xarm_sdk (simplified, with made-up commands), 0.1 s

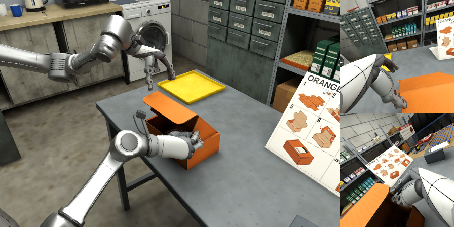R 725 -222 130, 81 47 -35, 50 -87 0, 0, tips 17 40 135, 27 54 136, 6 53 133, -11 46 60. L 721 -5 231, 11 -32 -94, -92 -40 3, 90, tips 10 2 134, 26 -104 136, 7 -104 136, -11 -43 71. Base. Camera 352 -799 667, 38 75 -55, 89 -46 -3
right.set_servo_cartesian([724.8, -222.3, 130.1, -179.7, -69.6, 29.8])
right.set_gripper_position(0)
right.move_thumb(16.7, 39.6, 134.8)
right.move_index(26.8, 54.3, 135.7)
right.move_middle(6.2, 53.3, 133.1)
right.move_ring(-11.0, 46.3, 59.9)
left.set_servo_cartesian([721.0, -4.8, 230.8, 178.2, -19.9, -66.1])
left.set_gripper_position(740)
left.move_thumb(9.9, 2.3, 134.2)
left.move_index(25.6, -104.2, 135.6)
left.move_middle(7.1, -104.1, 135.8)
left.move_ring(-10.8, -43.1, 71.2)
base.move(0.0, 0.0, 0.0)

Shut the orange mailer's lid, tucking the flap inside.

right.set_servo_cartesian([724.8, -222.4, 129.8, -180.5, -69.5, 30.8])
right.set_gripper_position(4)
right.move_thumb(18.7, 64.5, 124.9)
right.move_index(21.7, 39.7, 129.7)
right.move_middle(5.8, 50.6, 131.3)
right.move_ring(-11.0, 46.0, 60.3)
left.set_servo_cartesian([727.2, -18.4, 233.3, 176.3, -15.0, -72.5])
left.move_thumb(10.2, 2.3, 134.3)
left.move_index(25.6, -104.3, 135.6)
left.move_middle(7.0, -103.4, 135.7)
left.move_ring(-10.9, -43.1, 71.2)
